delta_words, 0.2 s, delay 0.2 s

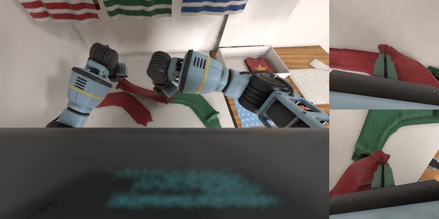R 13 499 335, 14 98 11, 64 -1 -77, 4. L -232 498 442, -11 94 34, 99 8 9, 4. Base. Head 0 62. Camera 728, 0 88 47, 100 0 0

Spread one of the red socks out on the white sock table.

R left 15 away 2 ccw 1 tipleft 1 open 2 L left 16 down 1 near 1 ccw 1 open 1 B500500500
